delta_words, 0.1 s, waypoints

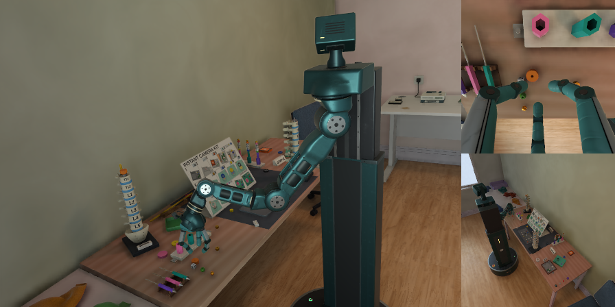R -219 770 1140, 1 100 0, 90 0 43, 42, tips 0 -29 153, 25 15 153, -26 15 153. Base. Camera 841, -4 33 94, 99 12 0

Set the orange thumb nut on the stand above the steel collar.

R down 1 away 1 ccw 1 open 1t500500500i501501500m500500500 B500500500
